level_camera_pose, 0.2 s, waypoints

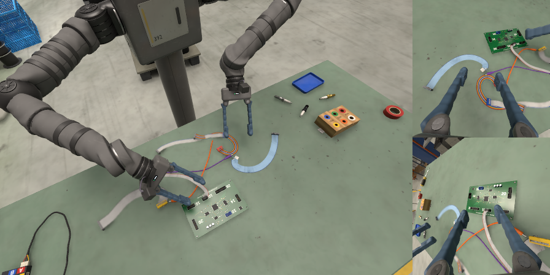R -95 605 206, 71 69 -14, -60 48 -64, 66. L 66 589 413, 3 74 -67, -100 0 -5, 70. Camera 692, -7 83 56, 100 9 0
R476651301571569486440548436066 L517647353503574433400500495070

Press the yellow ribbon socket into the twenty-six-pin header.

R471650303583554484453551428066
